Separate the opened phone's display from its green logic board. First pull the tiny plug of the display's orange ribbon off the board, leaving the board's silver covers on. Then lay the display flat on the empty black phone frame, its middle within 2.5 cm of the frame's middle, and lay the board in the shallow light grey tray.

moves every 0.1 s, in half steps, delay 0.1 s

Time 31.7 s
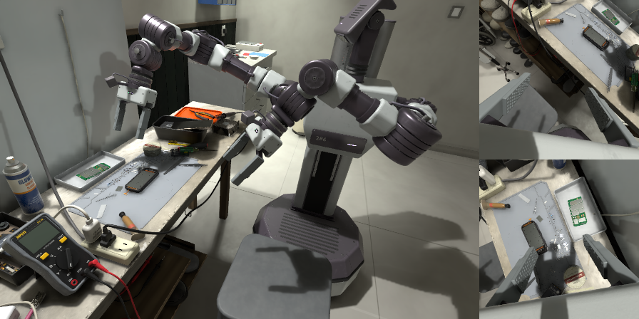C532 R423593419478589460413500548085e470540498 L502596385437577485478500597104e596557370

done
